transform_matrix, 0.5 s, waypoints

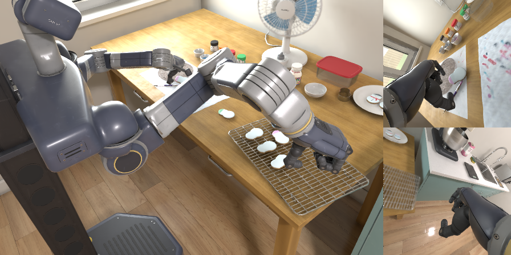R 349 -539 290, -1 0 -100, 82 -57 -1, 32, tips 15 15 108, 15 80 110, 6 43 74, -10 40 66, -21 39 59. L 539 285 47, 3 37 -93, -89 -42 -20, 33, tips 15 -13 109, 15 -80 110, 6 -43 74, -10 -40 66, -21 -39 60. Camera -77 -774 778, 41 65 -64, 81 -59 -7
right matrix: 0.571 0.821 -0.005 0.349 0.821 -0.571 0.003 -0.539 -0.001 -0.006 -1.000 0.290; gripper: 0.032; thumb: 0.015 0.015 0.108; index: 0.015 0.080 0.110; middle: 0.006 0.043 0.074; ring: -0.010 0.040 0.066; little: -0.021 0.039 0.059
left matrix: 0.462 -0.886 0.034 0.539 -0.830 -0.418 0.369 0.285 -0.313 -0.199 -0.929 0.047; gripper: 0.033; thumb: 0.015 -0.013 0.109; index: 0.015 -0.080 0.110; middle: 0.006 -0.043 0.074; ring: -0.010 -0.040 0.066; little: -0.021 -0.039 0.060

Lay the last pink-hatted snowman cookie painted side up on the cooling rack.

right matrix: 0.561 0.827 -0.006 0.349 0.827 -0.561 0.006 -0.540 0.001 -0.008 -1.000 0.289; thumb: 0.015 0.014 0.109; index: 0.015 0.080 0.109; little: -0.021 0.039 0.058
left matrix: 0.461 -0.884 0.079 0.566 -0.839 -0.406 0.363 0.292 -0.288 -0.234 -0.929 0.021; gripper: 0.025; thumb: 0.015 -0.020 0.107; index: 0.016 -0.075 0.108; middle: 0.006 -0.043 0.070; ring: -0.010 -0.040 0.062; little: -0.020 -0.039 0.056
